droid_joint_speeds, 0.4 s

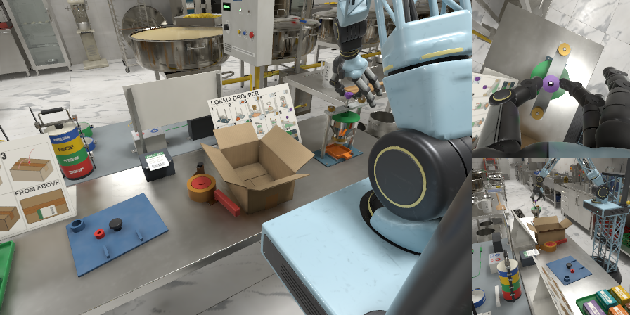R joints 12 29 -27 111 -7 22 132, 601 -447 1095, 13 -41 -90, -94 -35 2, 28, tips 0 -27 176, 30 102 172, 0 24 178, -30 102 172. Torso joints 588. Camera -86 406 1470, 74 -37 -56, -46 -89 -3

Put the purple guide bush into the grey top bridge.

[0.03, 0.02, 0.04, 0.01, -0.03, -0.03, 0.04, 0.91, 0.000, 0.000, 0.000, 0.000, 0.000, 0.000, 0.000, 0.000, 0.000, 0.000, 0.000, 0.000, 0.000]
